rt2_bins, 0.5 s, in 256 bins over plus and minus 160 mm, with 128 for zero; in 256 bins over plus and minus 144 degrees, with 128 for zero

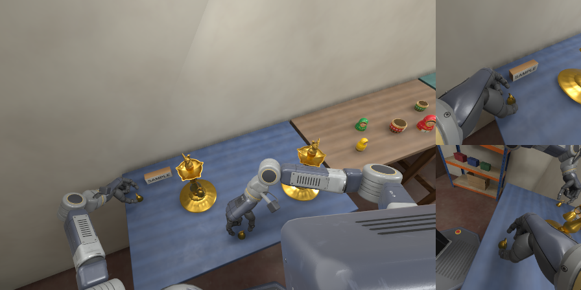R 336 53 48, -34 0 -94, -1 100 0, 28, tips 15 17 125, 15 76 125, 6 44 74, -10 40 66, -21 39 60. L 571 414 46, -4 -53 -85, -100 8 0, 27, tips 15 -17 124, 15 -76 125, 6 -44 74, -10 -40 66, -22 -39 60. Base. Camera 67 128 842, 63 -7 -77, -21 -97 -8

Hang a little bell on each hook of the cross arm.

0 128 127 106 128 128 128 182 128 128 128 128 128 128 128 128 128 128 128 128 128 128 128 128 128 106 128 128 128 183 128 128 128 128 128 128 128 128 128 128 128 128 128 128 128 128 128 128
